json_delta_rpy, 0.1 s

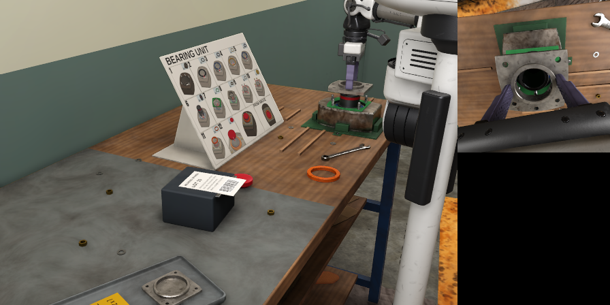R 681 -367 985, 0 0 -100, -51 86 0, 75. Base. Camera -245 845 1360, 72 -58 -38, -63 -78 0

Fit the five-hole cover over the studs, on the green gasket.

{"arm": {"position": {"x": -0.4, "y": -0.1, "z": -2.3}, "grip": 0.59}}
